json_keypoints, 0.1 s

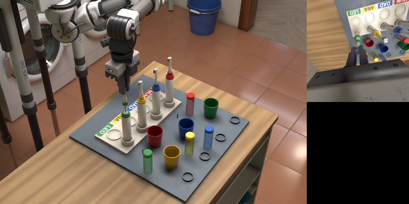R 639 -148 270, 0 0 -100, -1 100 0, 10. Base. Camera 1347 -955 1151, -45 61 -66, 81 59 -1
{"arm": {"points": [638.8, -147.4, 389.8, 639.1, -162.8, 269.9, 638.8, -132.9, 269.8]}, "base": [0.0, 0.0, 0.000]}

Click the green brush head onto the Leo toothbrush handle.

{"arm": {"points": [638.8, -147.3, 376.8, 639.0, -157.9, 256.9, 638.9, -137.9, 256.8]}, "base": [-0.1, 0.2, 0.000]}
